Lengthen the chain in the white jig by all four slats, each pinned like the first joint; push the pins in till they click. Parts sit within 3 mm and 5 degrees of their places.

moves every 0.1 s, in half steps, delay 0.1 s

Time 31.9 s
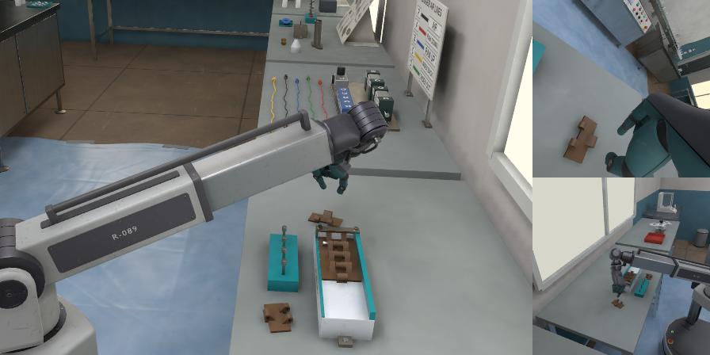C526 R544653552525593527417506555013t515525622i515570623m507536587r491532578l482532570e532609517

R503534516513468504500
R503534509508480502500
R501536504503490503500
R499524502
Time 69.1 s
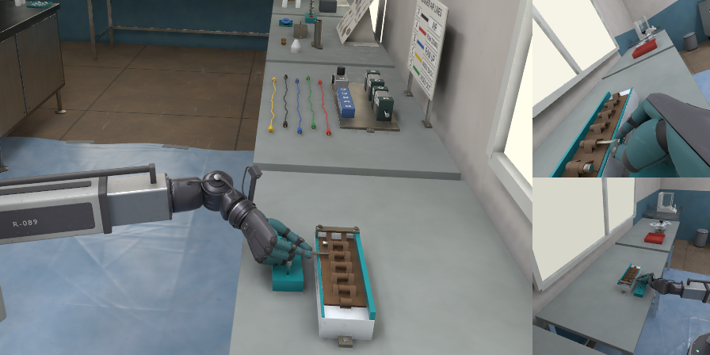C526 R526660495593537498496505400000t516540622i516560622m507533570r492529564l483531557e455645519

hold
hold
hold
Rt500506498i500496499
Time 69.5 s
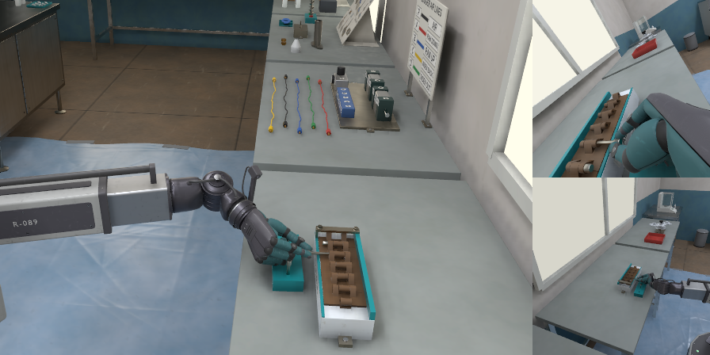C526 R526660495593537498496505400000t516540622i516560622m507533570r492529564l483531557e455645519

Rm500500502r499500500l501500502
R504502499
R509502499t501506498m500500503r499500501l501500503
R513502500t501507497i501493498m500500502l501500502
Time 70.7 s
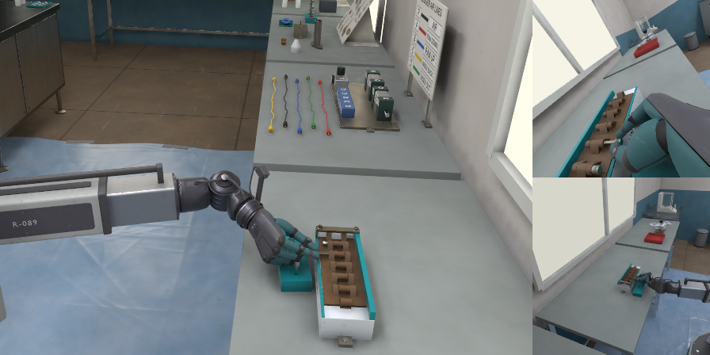C526 R530660495593537498496505400000t515539622i516562622m507533572r492529566l482530559e458644519

R496504501t501498500i500501500
R491502501499500502500i500501500
R485502500t500498500i500501500m500500502r500500501l500500502
R482502496501498504500t499495500i499503501m500501507r499501505
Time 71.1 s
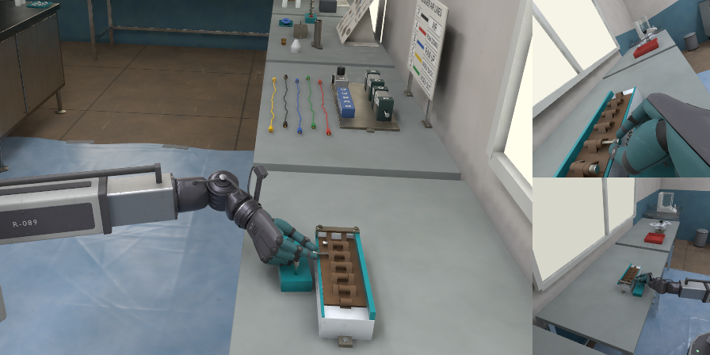C526 R528660495592538498496504400000t516537622i516563622m507533572r492529566l482530559e457644519

R483502493t499494500i499503501m500502506r499501506l500501508
R487500487501500504500m499502509r499501506
R493500483t500497500m499502507r500502505l500501504
R499502483499500504500i500499500m499502507r500501503l500501502
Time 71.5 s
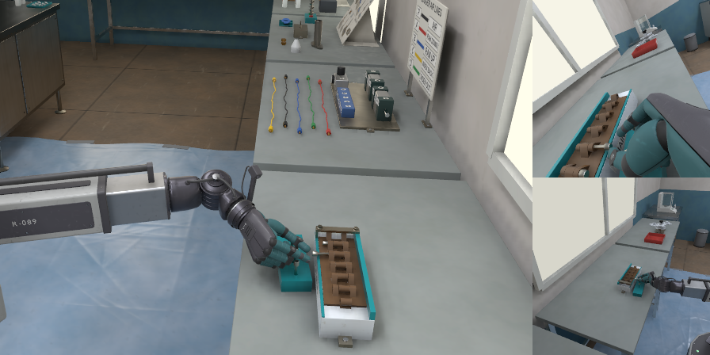C526 R525660492591541499497505400004t515532622i515567623m507535581r491530574l482531566e454643517

R502502486m500501504r500501503l500501502
R507502492l500501504
R511502497r500500502
R515502500i500499500
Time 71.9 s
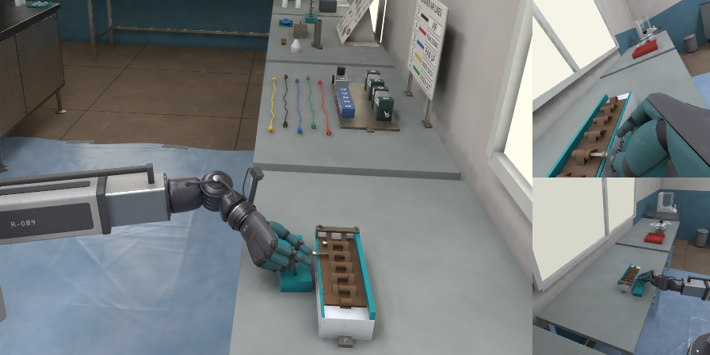C526 R526660490591542499497504400005t515531622i515565623m506536586r491531577l482532569e455642514

R517502499
R520504498
R520504498
R521504500500500500500t503503500
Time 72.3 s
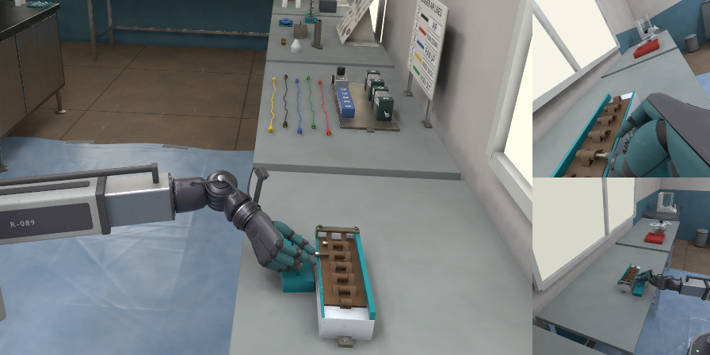C526 R528659490591542499497504400007t512528622i515564623m506536586r491531578l482532570e457642514

R521506500t505503500
R520506498t506503500
R519506500t506504500
R517508499t507504500m500501502
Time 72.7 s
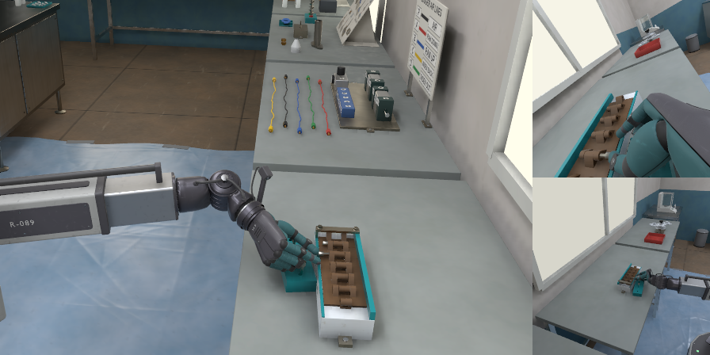C526 R530659490591542500498504400006t512528622i515564623m506535585r491531578l482532570e459642514

hold
Rt508505500
Rm499502504
R515508499t508505499
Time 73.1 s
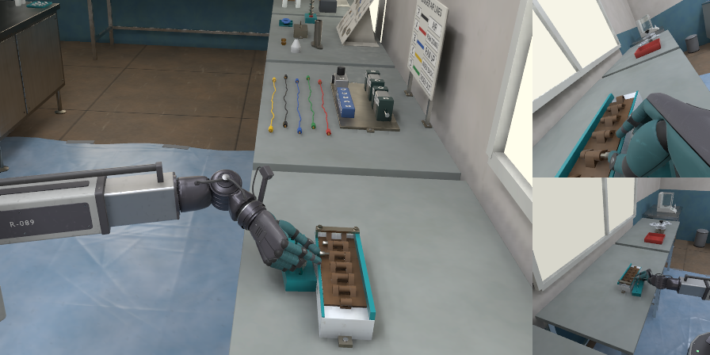C526 R530659490591543499497504400006t513529622i515564623m507535584r491531578l482532570e460642514

Rt508506499
Rt509506499m500502505
Rm500503505
R520508498
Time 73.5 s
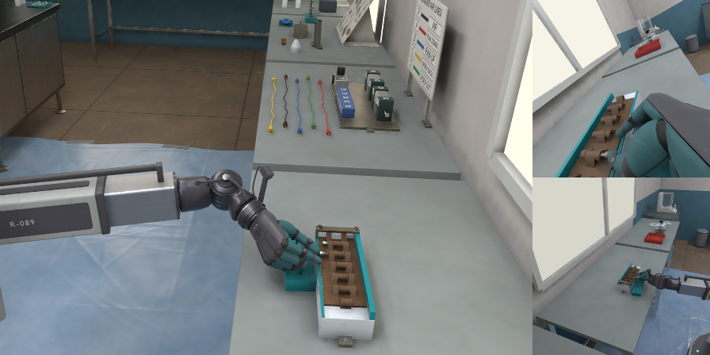C526 R530659490590543499497504400006t513529622i515564623m506535585r491531578l482532570e460642514

R524506497t510507498m500503505
R527506496
R529508495m500503506
R529510495t512507499
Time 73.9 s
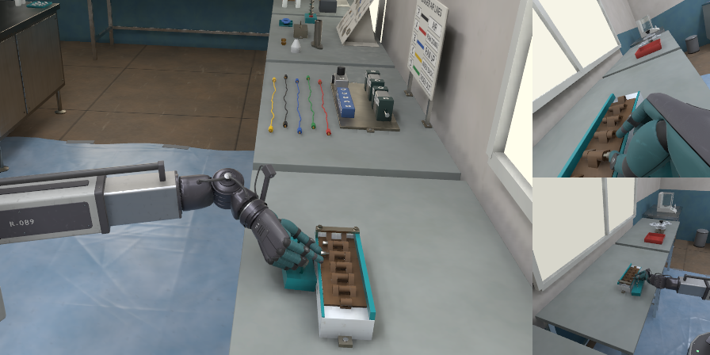C526 R531658490590543499497504400006t511529622i515564623m506535585r491531578l482532570e461641514

Rt514508499m500504506
R525512495t515508499m500504507
R525512495t516509499
Rm499505507
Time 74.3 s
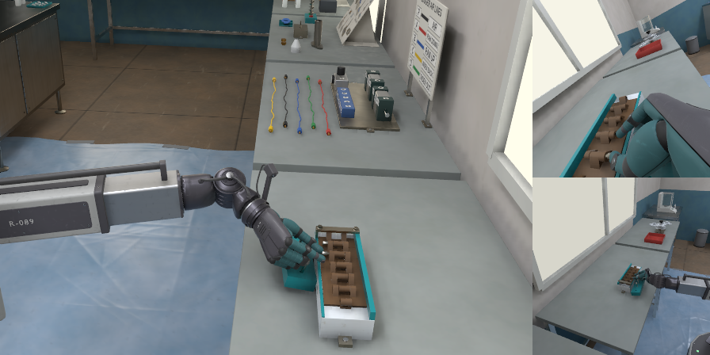C526 R532658490590543499497503400006t511529622i515564623m507535585r491531578l482532570e462641514

Rt517509498m499505508
Rt517509498
Rt507506498
Rt492496501m499505508l500501501
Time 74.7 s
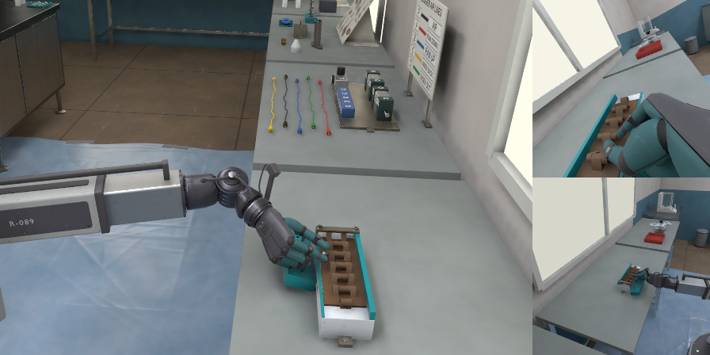C526 R533658489590543498496503400000t527537621i515564623m507535585r491531578l482532569e463640514

Rt489494501l500501502
R518516497t491495501m499506508
R520516498m499506509
R520516498
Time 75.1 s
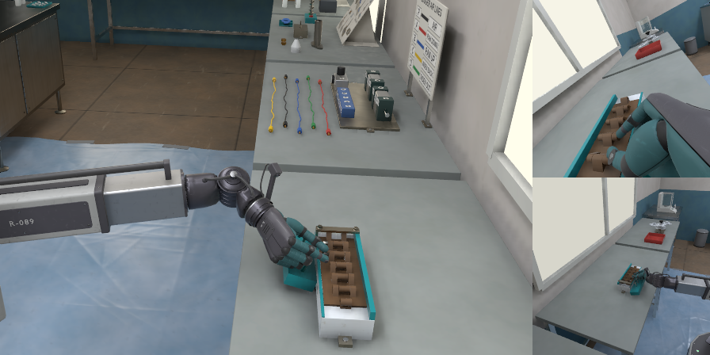C526 R534657489590544498496503400003t517532621i515564623m506536586r492531578l483532570e464640514

R518516497t498498501
R518516497
Rt499499500l499501502
R513518498
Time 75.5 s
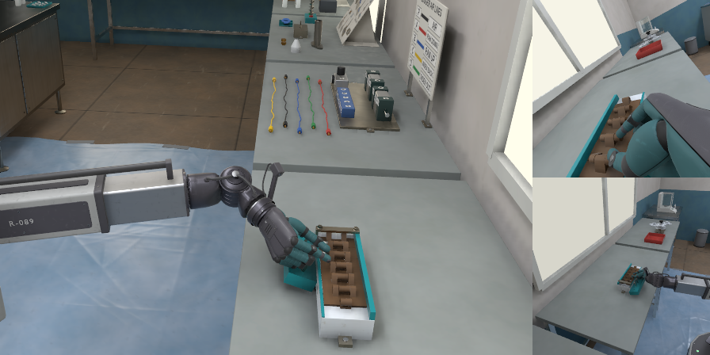C526 R535657489590544498496503400005t515531622i515564623m505538588r492531579l482532570e465640514

Rm501503506l499500502
hold
R508512501m501502505
R502504501t501500501l501500499
R497500501m500502504l501500499
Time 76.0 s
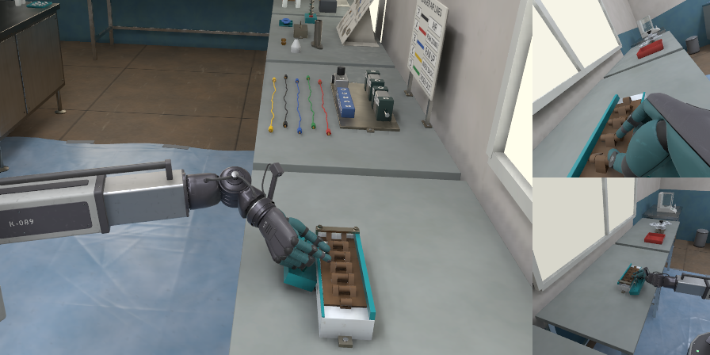C526 R535657489590543499497504400006t514530622i515564623m506538590r492531579l481532572e465640514

R495498503m500501503l501500499
R489496503m500498497
R480498502m500497494
R474502502
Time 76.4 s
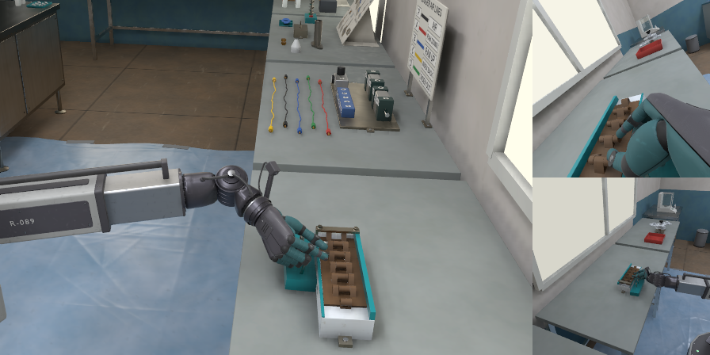C526 R533656489591542499497504400006t515530622i515564623m506538591r492531578l482532571e462639514

R470506501
R475508500
R480508502
R489508503
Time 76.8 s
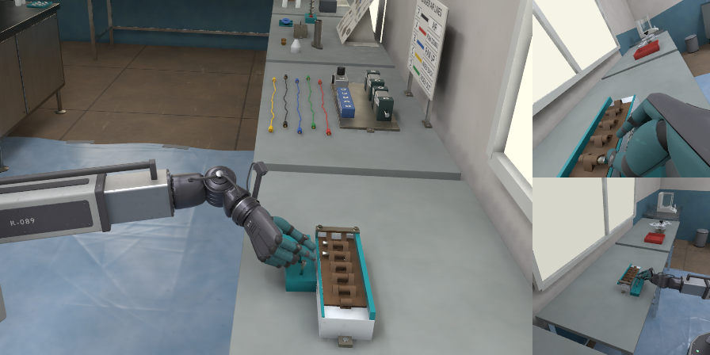C526 R527657489591542499497504400005t515530622i515564623m506537587r492531578l482532571e457640514

hold
hold
R500484500499498502500
R500468500498496506500t500499499i500501500
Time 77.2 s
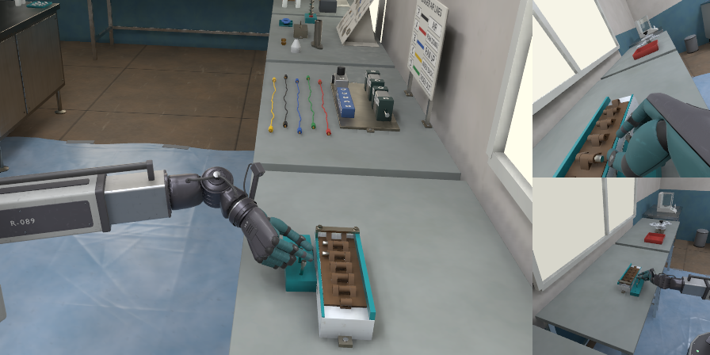C526 R526657489591542499497504400005t515530622i515564623m506537587r492531578l482532571e455640514

R500472500493492517500i500502500
R500484500487488527500t500499500
R503490499485484535500
R503490499483480541500
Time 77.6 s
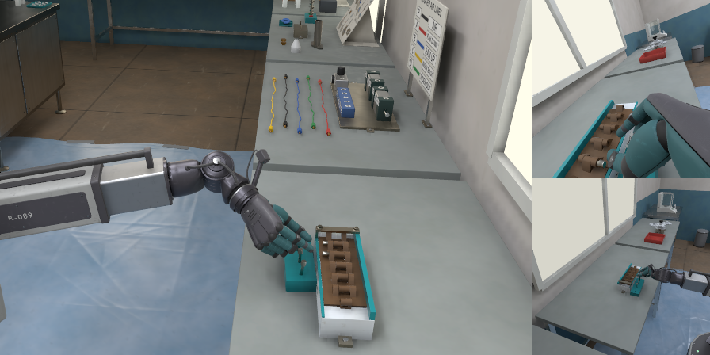C526 R526651489583556502504497400007t515529622i515566623m506537587r492531578l482532571e456632512

R504492501480478544500
R504490501479478546500
R504490499479478546500
R504492499479478546500
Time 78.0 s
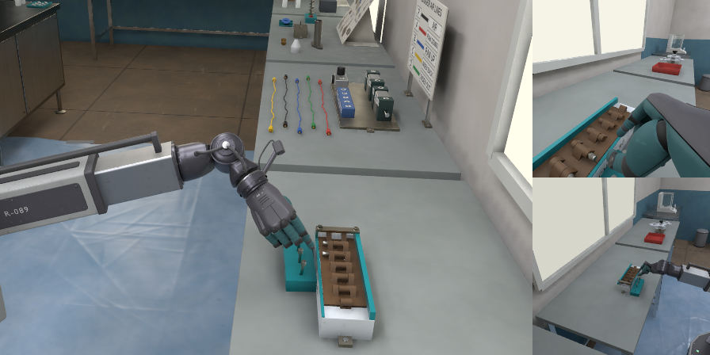C526 R526650489560580504523487403007t515529622i515566622m506537587r492531578l482532571e461622510

R504494501479478546500
R504494501479478546500
R504496501479478546500
R504496501480478544500
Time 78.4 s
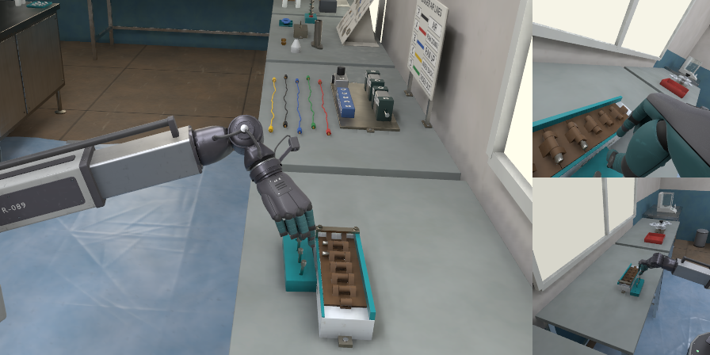C526 R525648489529596497544484412007t515529622i515566622m506537587r492531578l482532571e470613510

R502498501480478544500
R503502499479478546500
R502504501481478546500
R500504500482478544500
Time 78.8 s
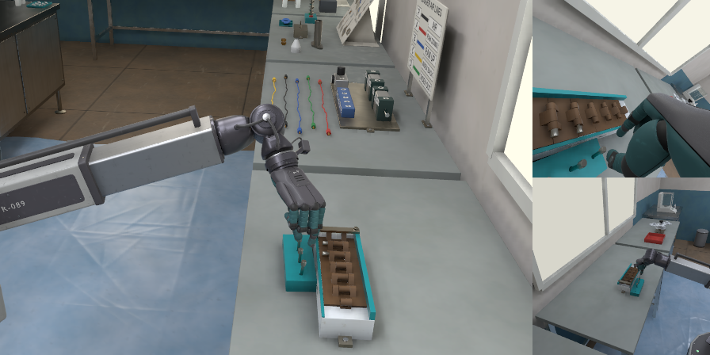C526 R525648488497599483563489423007t515529622i515566622m506537587r492531578l482532571e480608512

R500506500481480538500
R500510500486486531500
R500522500491492520500
R500530500495494509500
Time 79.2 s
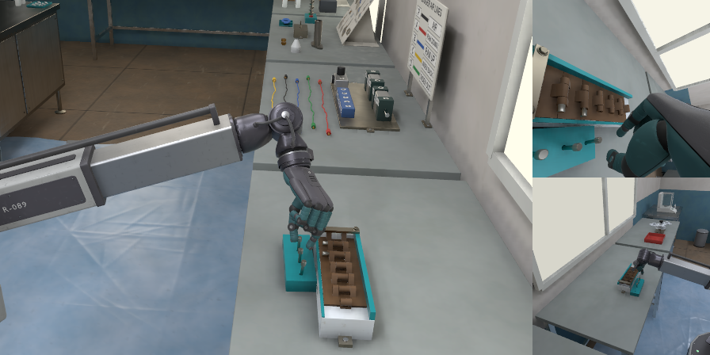C526 R524649487474592470574499432007t515529622i515566622m506537587r492531578l482532571e489608515

R499522502
hold
hold
hold
R504518499
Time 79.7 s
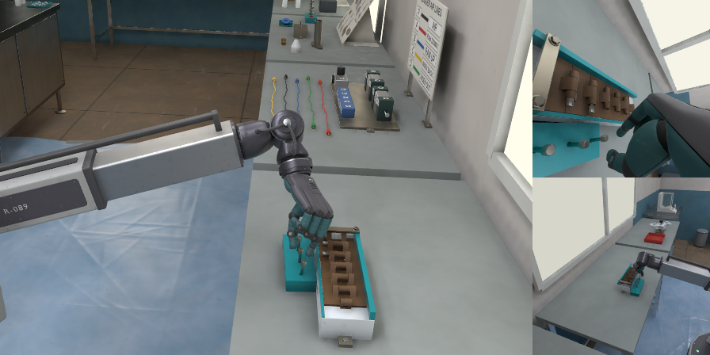C526 R524653487472591468575500434007t515529622i515566622m506537587r492531578l482532571e490612516

R509532499
R507534498
R503528499t500503500i500503501
R500518500t500506500i500499500
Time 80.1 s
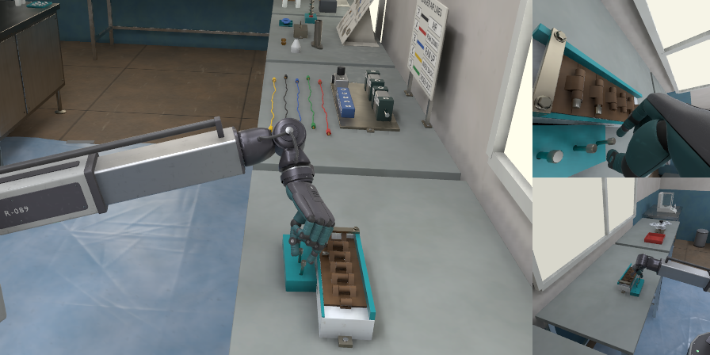C526 R525658487472591468575500434007t515529622i515566622m506537587r492531578l482532571e491616515

R499510502t500506500
Rt500505500i500496500
Rt500504500
Rt500504500i500498500
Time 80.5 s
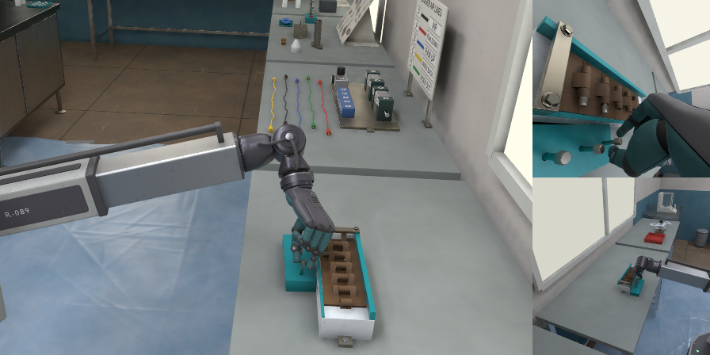C526 R525660487472591468575500434001t515535622i515565623m506537587r492531578l482532571e491618515

Rt500504500i501497500
Rt500505499i501495499
Rt500505499
Rt500502499i500499500
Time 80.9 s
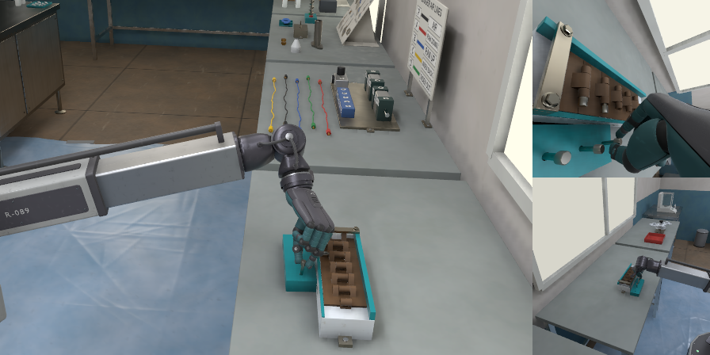C526 R525660487472591468575500434000t515539623i516562622m506537587r492531578l482532571e491618515

Rt500507497i500495499m500499498r500500498l501500499
Rt501511495i501490498m500498496r500499496l502499496
Rt501511495i502489497m500498496r500499496
Rt501512495i502489497m500498496r500499496l502499496
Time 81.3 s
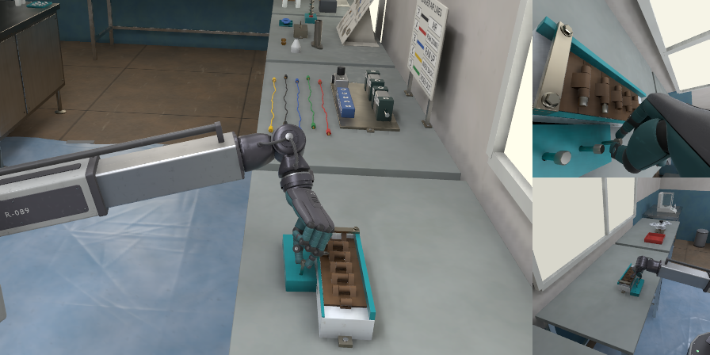C526 R525660487472591468575500434000t515540622i516561622m506536586r492531576l482532569e491618515

Rt501513495m500498496r500499496l502499496
R500500500i501489497m500498496r500499496l501499496
R500488500m500498496r500499496l501499496
R499476502t501514495m500499496r500499496l501500497
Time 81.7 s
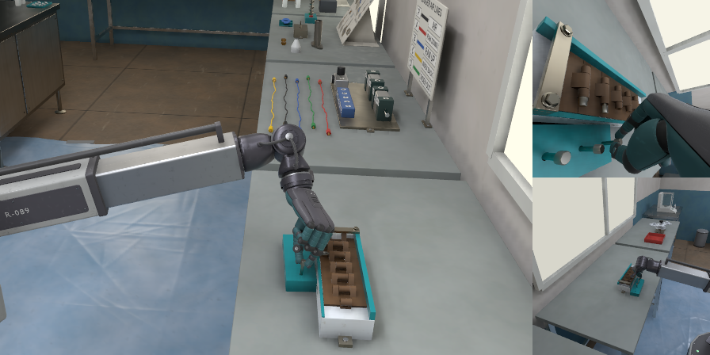C526 R525660487472591468575500434000t515540622i516560622m506535582r492530572l483530563e491618515

R499466502i502488497m501499496r500499496l501500497
R500462500500502500500m501499496r500499496
R498464499505506491500i502487496m500499496r500499496l500501498
R496472499508510482500t502515494m500499496r500500496
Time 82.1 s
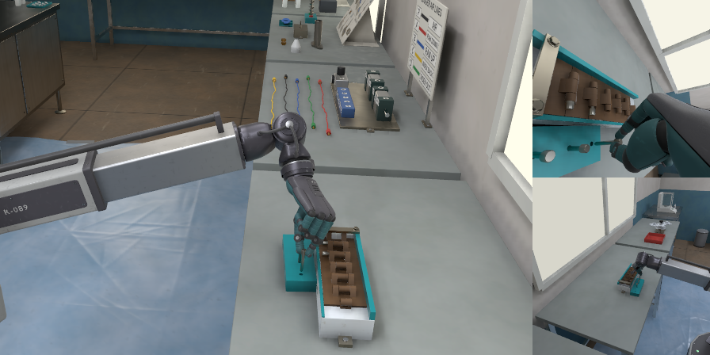C526 R525652487472591469575500433000t515540622i516559622m507534579r492528568l484530559e491611515

R492480498510512474500m500499496l500501499
R492484498512514470500t502515493i502487496m500499496
R492484499514516471500t502515493m500499496r499501497
R492486499514516471500i502486496m500499496
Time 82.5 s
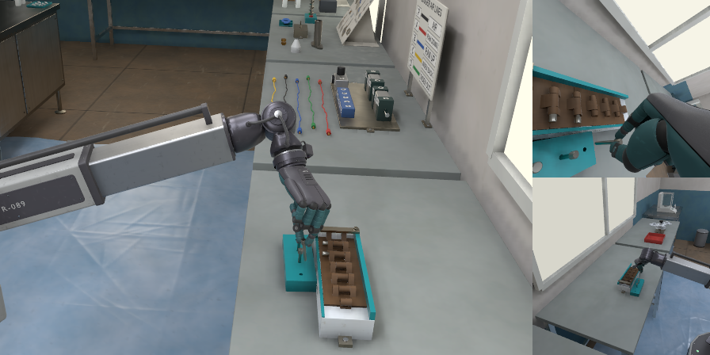C526 R524647486487597478568492427000t515541622i516560622m507534575r492528565l483531557e485607513

R490488497512514470500m501499496
R490490499512514470500
R490492499514514469500
R488496498514516469500
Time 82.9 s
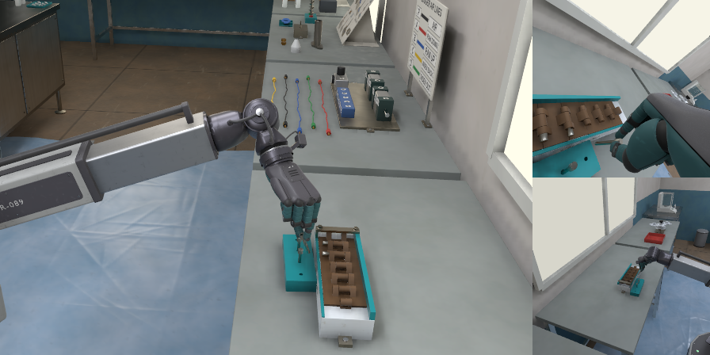C526 R523644486507599488556486418000t515541622i516560622m507532571r492529564l483531557e476606510

R486502498512516470500
R486510498512514470500
R487514500514514471500
R492516499514516471500
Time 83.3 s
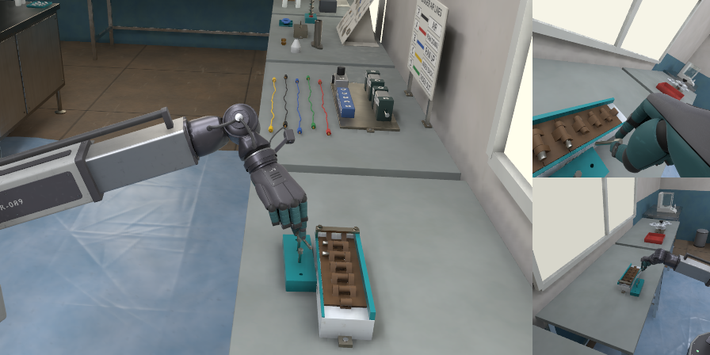C526 R521644486530595496543483411000t515541622i516560622m507532571r492529564l483531557e467609508

R494518500512516470500
R494520500512514470500
R494522500514514471500
R494520500514516469500
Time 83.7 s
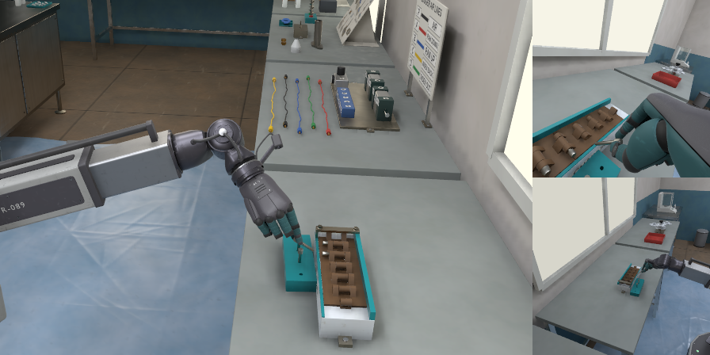C526 R520647486550587501528485405000t515541622i516560622m507532570r492529564l483531557e460616508

R496520501512516470500
R496522501512514470500
R496522501512514468500
R493522502514516469500
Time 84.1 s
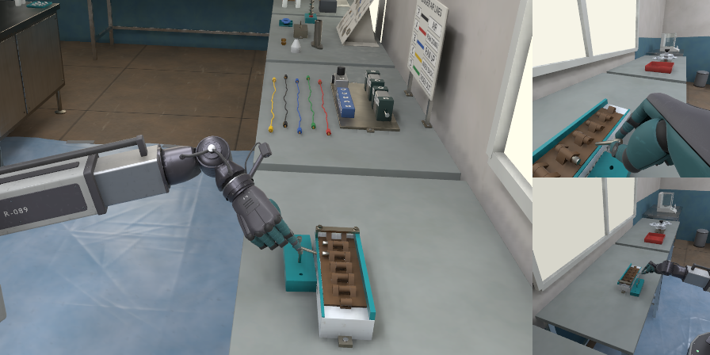C526 R519650486569573502514490402000t515541622i516560622m507532570r492529564l483531557e454625508

R495520503514516471500
R497520501514514471500
R499524502511514472500
R504528501510514474500
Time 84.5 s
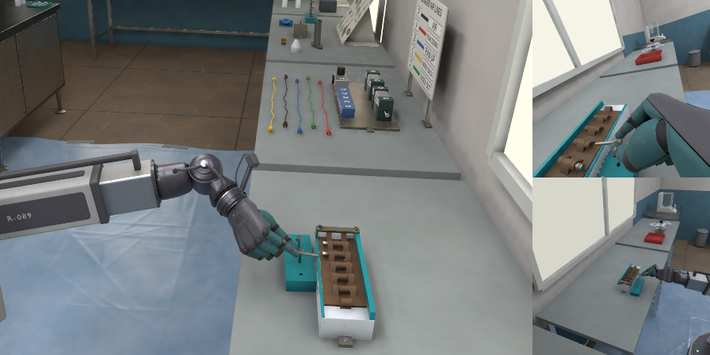C526 R519654486584554500501498400000t515541622i516560622m507532570r492529564l483531557e450634510

R513530500507508483500
R521528500504504493500
R515518500
hold
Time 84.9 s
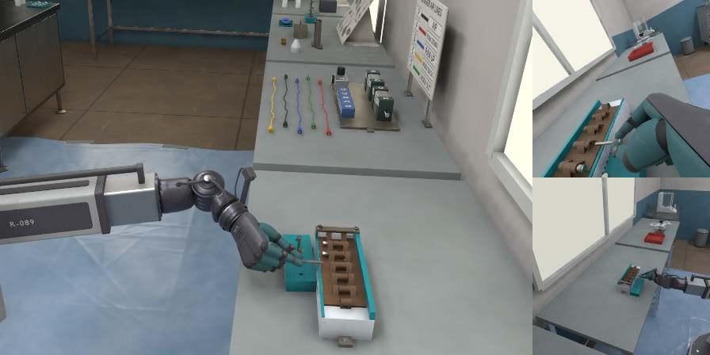C526 R521659485590543497495504400000t515541622i516560622m507532570r492529564l483531557e451642511

R500502500500500500500
hold
hold
R504502501
R509500499
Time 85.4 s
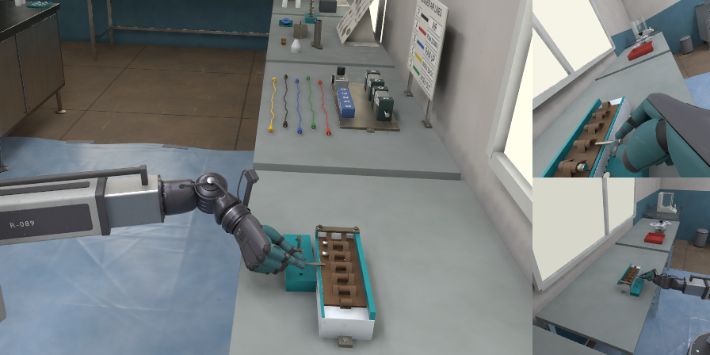C526 R522660485590543497494505400000t515541622i516560622m507532570r492529564l483531557e452642511

R509500499
R508500501
R508502501
R508504501
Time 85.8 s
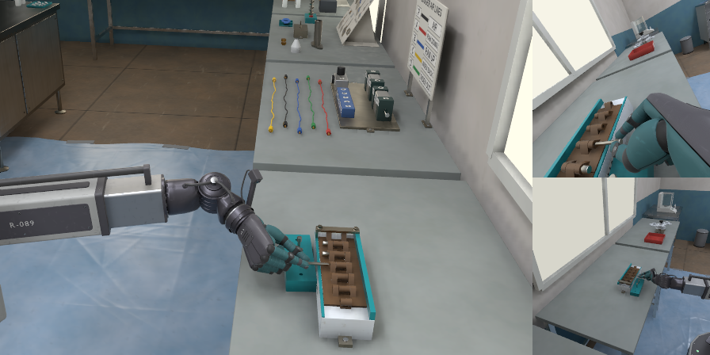C526 R524659485590543497494505400000t515541622i516560622m507532570r492529564l483531557e454642511

R508504501
R508502501
hold
hold
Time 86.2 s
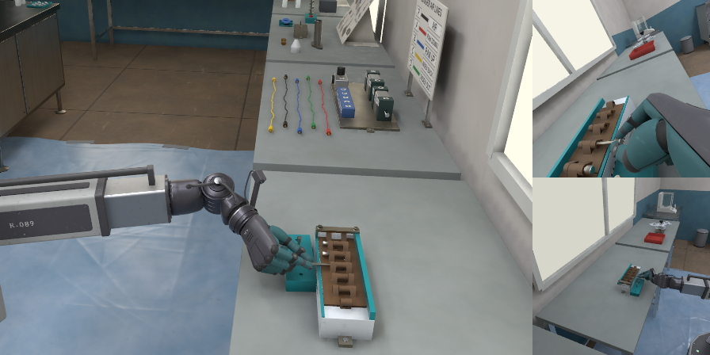C526 R526659485590543497494505400000t515541622i516560622m507532570r492529564l483531557e456642511

hold
R504504501
R510504501
R515504500
R516504501
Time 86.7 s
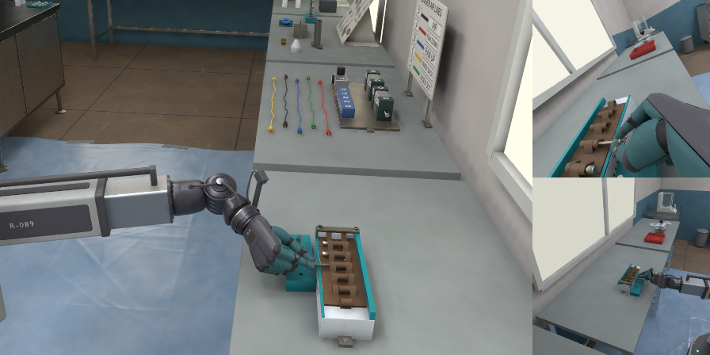C526 R527660485590543497494505400000t515541622i516560622m507532570r492529564l483531557e457642511

R514504502
R512502502t501510496i502489497r500500499
Rt501503499i501496499l501500500
Rt501500500i500501500r499500500l499500500
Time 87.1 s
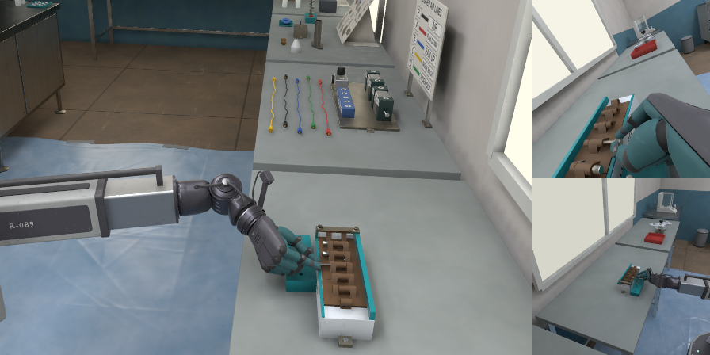C526 R530660485590543497494505400000t515541622i516560622m507532570r492529564l483531557e460642511

R499502502t501500500r499500500l500500501
R497502501t500499500r500500499l500500501
Ri500501500r501500500l501500500
R496504501t500497499i499503500
